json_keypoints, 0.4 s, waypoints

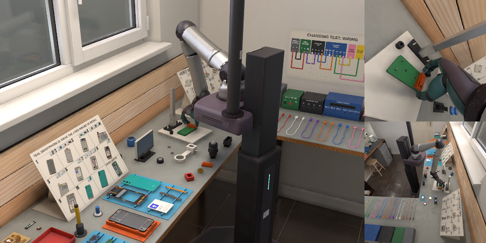R 455 -168 52, 4 -32 -95, 100 9 1, 61, tips 15 8 124, 24 85 126, 6 84 126, -10 41 58, -22 41 52. Base. Camera -997 1437 1053, 63 -66 -42, -73 -68 -1
{"arm": {"points": [451.1, -130.1, 165.9, 414.9, -171.4, 51.7, 496.0, -164.4, 52.5], "thumb": [14.9, 8.2, 124.3], "index": [23.6, 84.7, 125.7], "middle": [5.6, 84.4, 125.8], "ring": [-10.1, 41.4, 58.0], "little": [-22.0, 40.6, 52.0]}, "base": [0.0, 0.0, 0.000]}

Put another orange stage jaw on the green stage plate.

{"arm": {"points": [378.3, 0.5, 189.8, 342.1, -30.4, 72.3, 423.3, -19.1, 72.9], "thumb": [14.9, 7.8, 124.3], "index": [23.6, 85.3, 125.7], "middle": [6.6, 85.4, 125.8], "ring": [-10.0, 40.3, 65.9], "little": [-20.9, 39.4, 59.9]}, "base": [-0.1, 0.0, 0.000]}
